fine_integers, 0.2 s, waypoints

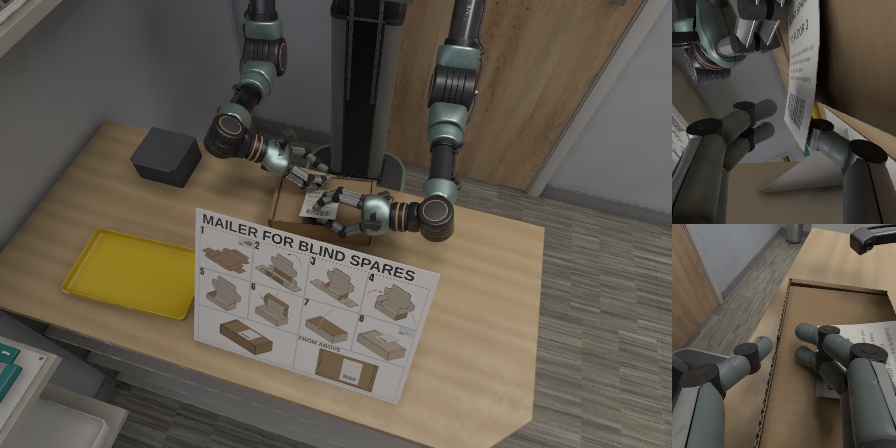R 457 -20 85, -16 85 -51, 97 24 9, 19, tips 0 -19 145, 12 18 146, -12 17 147. L 580 7 114, -4 -97 -23, 39 19 -90, 16, tips 0 18 145, 12 -14 147, -12 -16 146. Base. Camera 1099 123 905, -53 -9 -84, -19 98 1
45747,-1971,8485,-13303,-17964,-8651,1932,0,-1877,14545,1152,1798,14637,-1151,1732,14666,57999,743,11379,5019,22527,-18009,1570,0,1783,14511,1151,-1426,14663,-1151,-1567,14647,0,0,0

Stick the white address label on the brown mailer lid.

45656,-2019,8163,-13364,-17929,-8532,1953,0,-1836,14534,1151,1798,14641,-1152,1750,14638,60427,1552,11268,4784,22797,-18124,2437,0,2372,14462,1152,-1821,14660,-1151,-1827,14645,-4,-1,-1
